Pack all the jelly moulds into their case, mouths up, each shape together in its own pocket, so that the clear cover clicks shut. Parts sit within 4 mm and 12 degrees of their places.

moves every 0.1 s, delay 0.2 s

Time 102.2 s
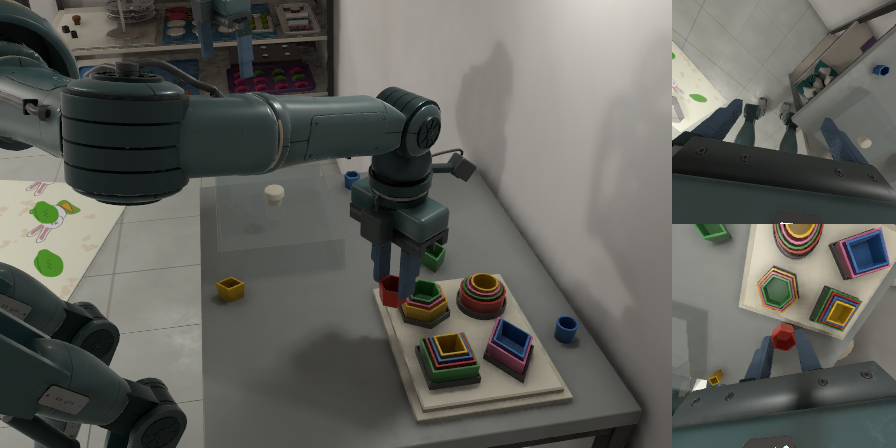C535 R519628405500600500567500425031e464553357 L454605523501600500566500425110e387550556

R517504513500502500500
R516503514
R512502511
R507501506
hold
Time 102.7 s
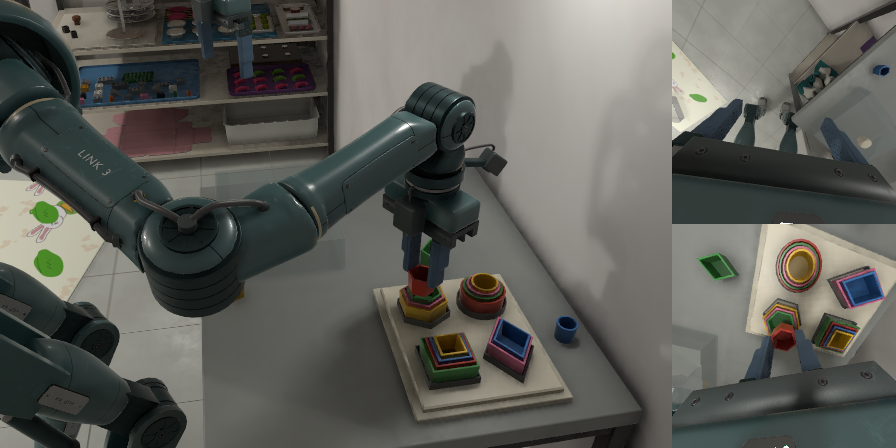C535 R529629412500600500565501424031e470586365 L454605523501600500566500425110e387550556

R501500501
hold
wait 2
R499503501
R498506501
R499509501
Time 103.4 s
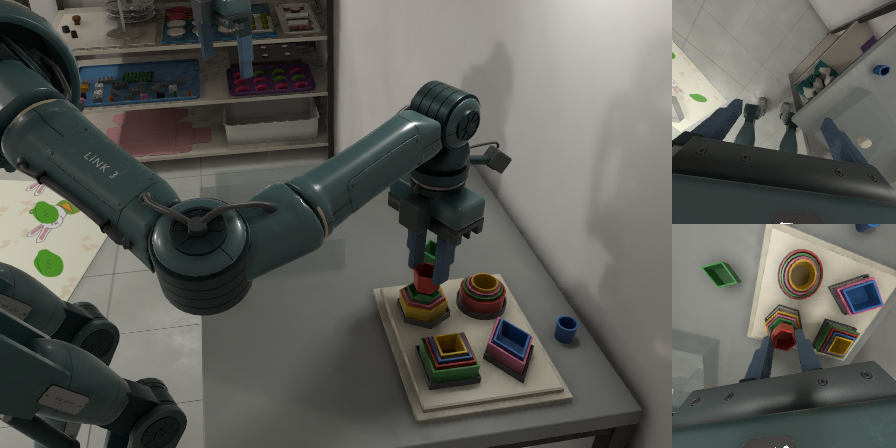C535 R530629413500600500565500424031e472588367 L454605523501600500566500425110e387550556

R500510500
R500512500
R500511500
R500508500
R500505500
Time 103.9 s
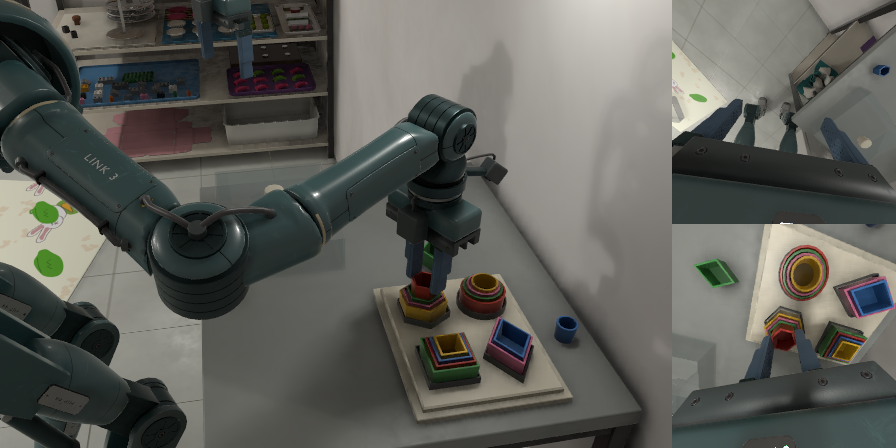C535 R530634413500600500565500424031e471589367 L454605523501600500566500425110e387550556

hold
R500501500
hold
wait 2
R500500500500500500510
R500500500500500500507
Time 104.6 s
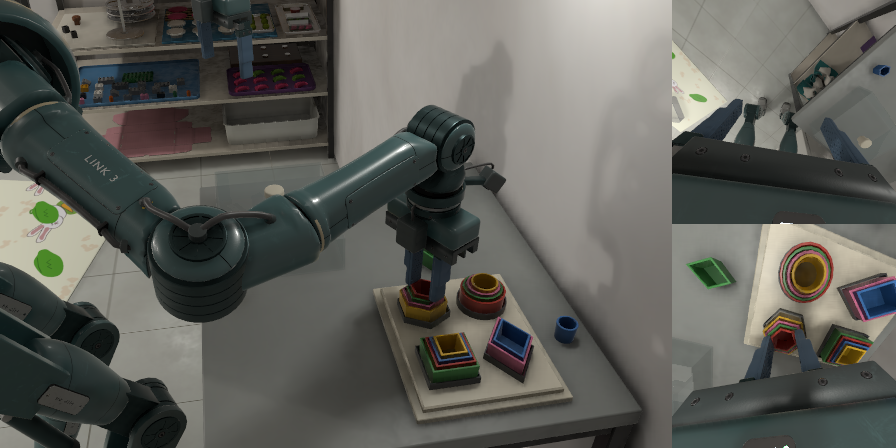C535 R530637413500600500565500424031e471590367 L454605523501600500566500425110e387550556

hold
hold
R500498500
R500495500
R501492505500498500500
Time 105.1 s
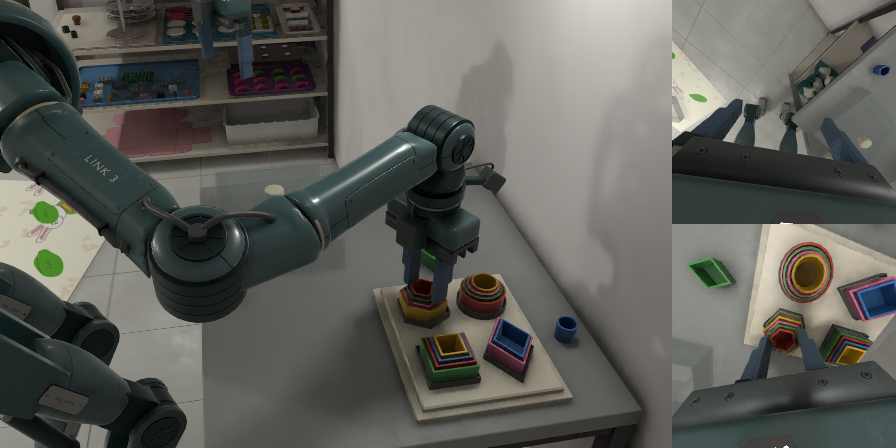C535 R530637413500600500565500424038e471590367 L454605523501600500566500425110e387550556

R503489513500496500500
R506491524500493500500
R510496537500488500500
R512502546499485500500
R513507549499485500500
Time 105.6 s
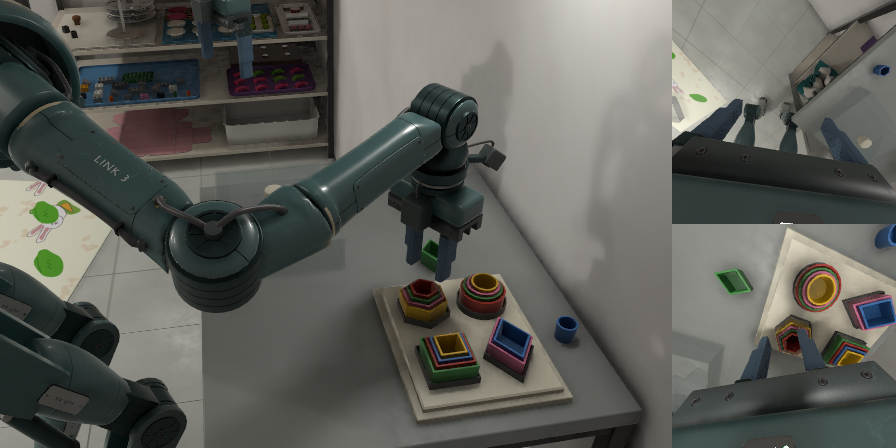C535 R532632420500600500571500430038e473591372 L454605523501600500566500425110e387550556

R511512543500487500500
R508516531500490500500
R504515517500494500500
R502510507
R501505501
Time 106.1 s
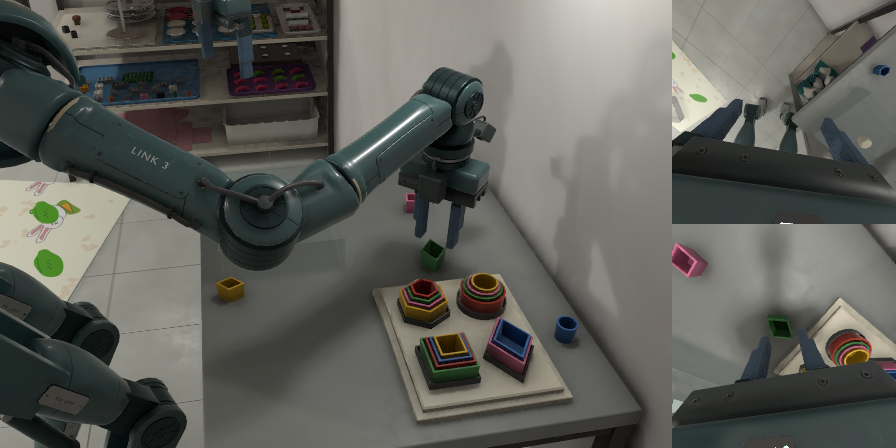C535 R537638441500600499585500448038e481597393 L454605523501600500566500425110e387550556

hold
hold
R500500500
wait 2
R498504500
R497508500500501500500
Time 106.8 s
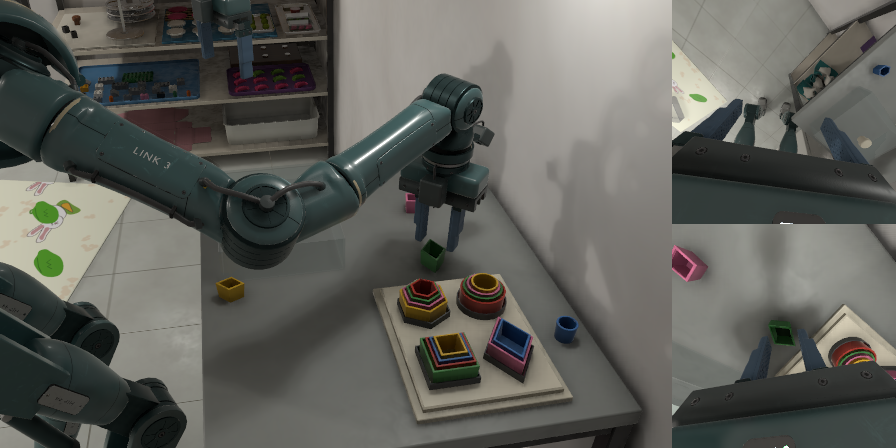C535 R538640442500600500586500448038e481598395 L454605523501600500566500425110e387550556

R498509500
R500507500500501500496
R500505500
R500503500500500500496
hold
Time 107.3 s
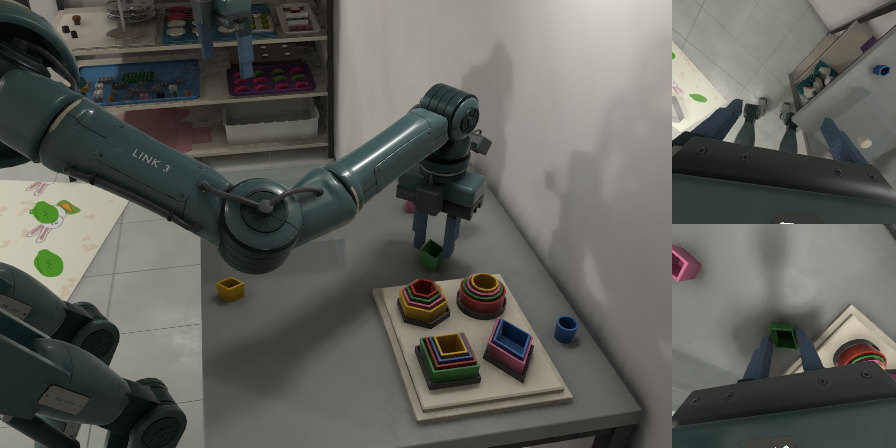C535 R537643442500600500585500447034e480599394 L454605523501600500566500425110e387550556

R500501500500500500496
hold
hold
R500495500e499501500
R500487498500500500506e500499499
R503476491500499500500
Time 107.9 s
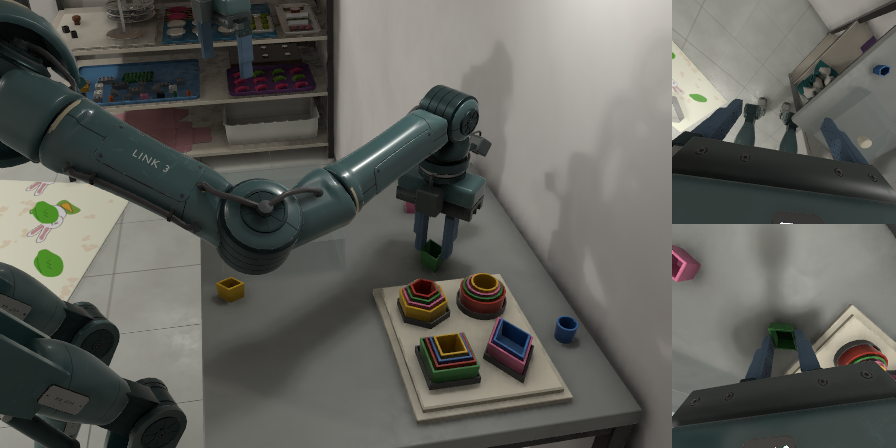C535 R537643442500600500585500447030e480599394 L454605523501600500566500425110e387550556

R507468482500498500500
R512467468501498500500
R516473456500497500500
R518483447500496500500
R519494444500496500500
